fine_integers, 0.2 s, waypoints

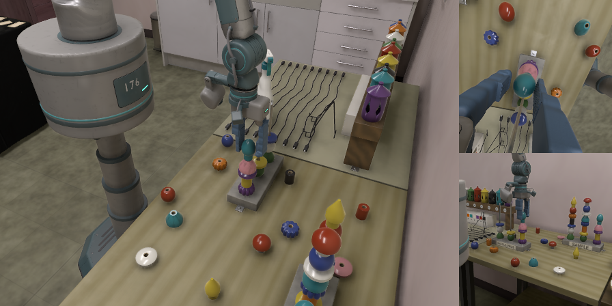R 533 -39 186, 0 0 -100, -100 4 0, 44. Base. Camera 829 -688 731, -36 69 -62, 89 46 0
53286,-3886,18558,-21760,22578,9,4373,0,0,0

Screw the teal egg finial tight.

53439,-4912,18528,-26491,16816,-20,4372,-1,5,2
